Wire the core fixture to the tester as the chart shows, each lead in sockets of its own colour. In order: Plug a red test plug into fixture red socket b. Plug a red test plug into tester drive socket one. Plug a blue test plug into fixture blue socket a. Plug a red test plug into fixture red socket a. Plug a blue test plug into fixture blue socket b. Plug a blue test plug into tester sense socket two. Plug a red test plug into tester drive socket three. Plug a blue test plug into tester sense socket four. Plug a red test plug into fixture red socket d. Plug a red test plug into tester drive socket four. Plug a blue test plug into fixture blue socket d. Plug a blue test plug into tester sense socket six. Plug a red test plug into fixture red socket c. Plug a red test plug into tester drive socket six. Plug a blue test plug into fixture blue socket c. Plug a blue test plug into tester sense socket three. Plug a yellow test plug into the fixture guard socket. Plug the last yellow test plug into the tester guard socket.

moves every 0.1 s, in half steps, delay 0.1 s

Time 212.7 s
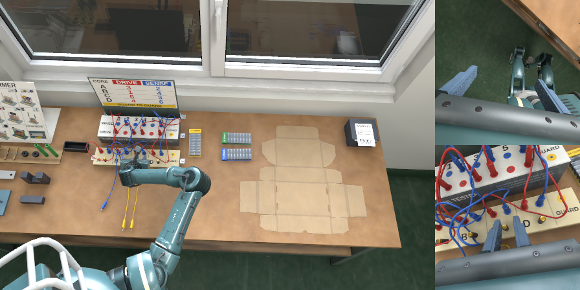C564 R422838402503579562600503492023e485762347 L321771277500600500594500533110e291728210

R457484443441510513500
R449488446441510513500
R443492449440510514500
R441494449440512514500
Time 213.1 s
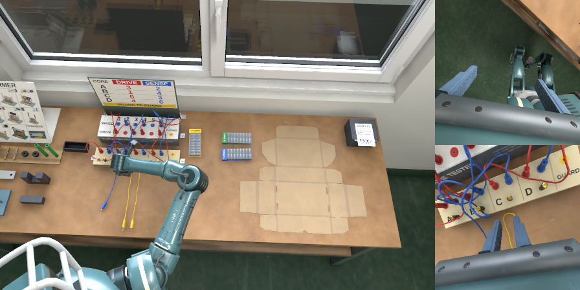C564 R414835391499596529598507483023e482760348 L321771277500600500594500533110e291728210

R438496449440512514500
R439500448440510514500
R442506448440510514500
R446512449442510514500
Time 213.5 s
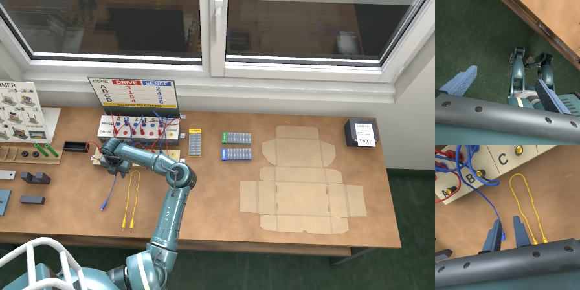C564 R400834379488597481595507471023e469767353 L321771277500600500594500533110e291728210

R453522453444510513500
R465530459448510511500
R478530468458508510500
R488524478471506508500
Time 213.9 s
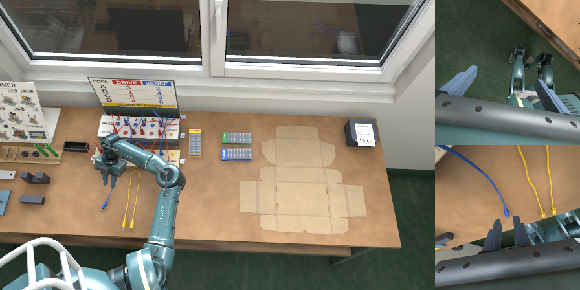C564 R391839370477581446593501462023e461779355 L321771277500600500594500533110e291728210

R494514489485502505500
hold
hold
R503500500500500500500
